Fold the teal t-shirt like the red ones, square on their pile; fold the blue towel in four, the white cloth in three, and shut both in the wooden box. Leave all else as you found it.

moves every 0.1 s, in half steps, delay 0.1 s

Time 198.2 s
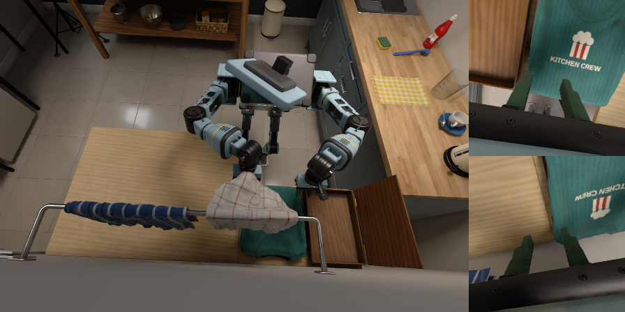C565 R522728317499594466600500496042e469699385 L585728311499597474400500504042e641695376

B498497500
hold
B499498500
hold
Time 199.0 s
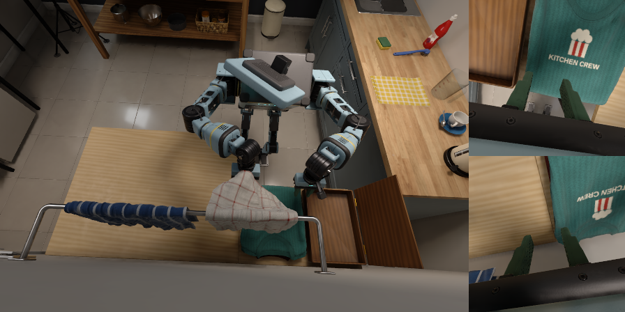C565 R521728318499594466600500496042e467699386 L584728312499597474400500504042e640695377

B500499500
hold
B499499500
B498499500
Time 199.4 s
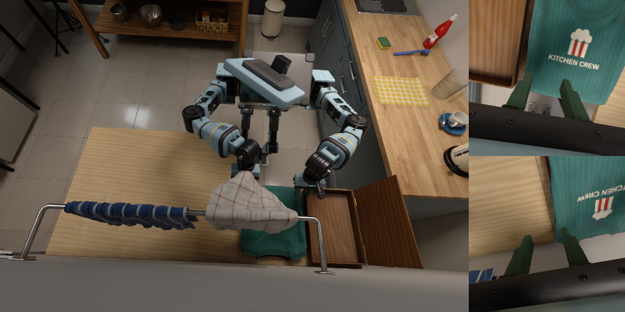C565 R521728318499594466600500496042e467699386 L583728312499597474400500504042e639695377

R501500501 B498498500
B499498500
B499497500
B498497500
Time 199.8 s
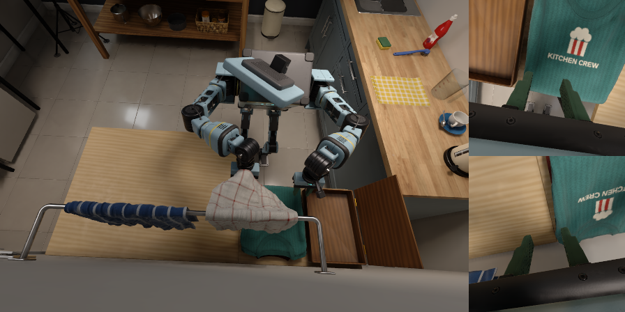C565 R520728319499594466600500496042e466699387 L583728313499597474400500504042e639695377

B498497500
B498497500
B498497500
B497496500
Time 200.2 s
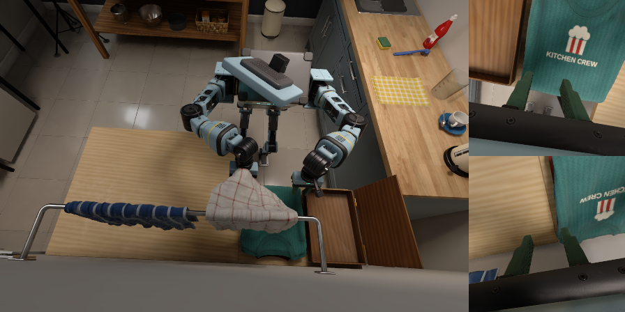C565 R519728320499594466600500496042e465699387 L581728313499597474400500504042e638695378

B497496500
B497496500
B498496500
B498495500
